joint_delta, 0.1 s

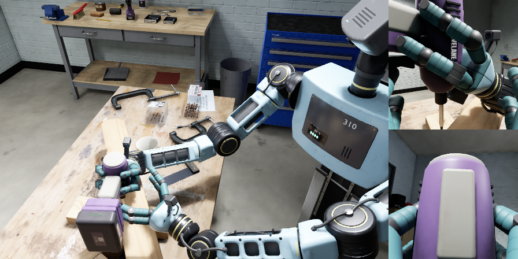R joints 47 5 11 49 119 -69 -12, 694 -171 1215, 46 70 54, 81 -58 6, 32, tips 19 -22 130, 19 26 130, -19 21 130, -19 -23 130. L joints 82 0 -110 44 55 40 132, 649 -172 1153, 34 -92 17, -94 -34 2, 112, tips 19 66 131, 19 -66 131, -19 -66 131, -19 66 131. Torso joints 775. Camera 788 322 1734, -43 -66 -62, -84 54 0

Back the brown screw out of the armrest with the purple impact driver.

R502498502507503502504485t500519493i499469486m499469484r499525491 L503500501503499498498500t500500500i500499499r500500500
